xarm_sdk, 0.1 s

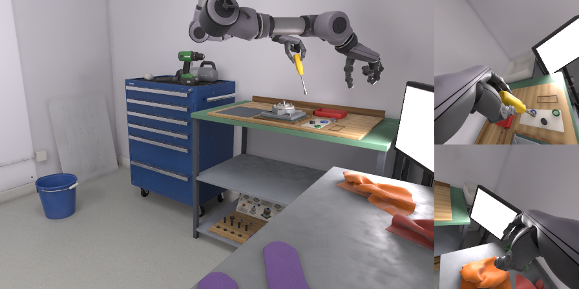R 403 -323 1131, 21 19 -96, 98 -1 21, 52, tips 15 13 125, 24 80 125, 5 80 125, -11 40 66, -27 38 59. L 435 289 1169, 32 -9 -94, -93 19 -33, 20, tips 14 -28 124, 22 -63 125, 5 -63 125, -12 -43 56, -28 -40 51. Base. Camera -217 -1325 1243, 16 95 -29, 99 -16 1
right.set_servo_cartesian([403.3, -323.0, 1131.1, 167.4, -10.7, 91.9])
right.set_gripper_position(463)
right.move_thumb(15.0, 12.9, 124.6)
right.move_index(23.5, 80.4, 125.3)
right.move_middle(5.0, 79.9, 125.0)
right.move_ring(-11.3, 40.1, 65.9)
right.move_little(-27.0, 37.5, 59.2)
left.set_servo_cartesian([435.2, 288.8, 1169.5, -160.8, -1.4, -102.0])
left.set_gripper_position(181)
left.move_thumb(13.8, -27.9, 124.0)
left.move_index(21.9, -63.3, 125.4)
left.move_middle(5.0, -63.3, 125.2)
left.move_ring(-11.8, -42.8, 55.7)
left.move_little(-27.7, -40.1, 50.5)
base.move(0.0, 0.0, 0.0)

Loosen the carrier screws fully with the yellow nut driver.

right.set_servo_cartesian([387.7, -375.4, 1122.4, 176.3, -3.7, 83.3])
right.set_gripper_position(467)
right.move_thumb(15.1, 13.8, 123.8)
right.move_index(23.6, 80.7, 125.9)
right.move_middle(5.0, 80.8, 125.6)
right.move_ring(-11.5, 40.1, 66.0)
right.move_little(-27.3, 37.3, 58.8)
left.set_servo_cartesian([425.7, 341.0, 1173.7, -171.9, -0.8, -94.8])
left.set_gripper_position(49)
left.move_thumb(19.4, -65.9, 107.1)
left.move_index(19.9, -40.7, 115.6)
left.move_middle(5.0, -45.0, 116.2)
left.move_ring(-11.7, -42.8, 55.6)
left.move_little(-27.5, -40.2, 50.4)
base.move(0.2, 0.2, 0.0)
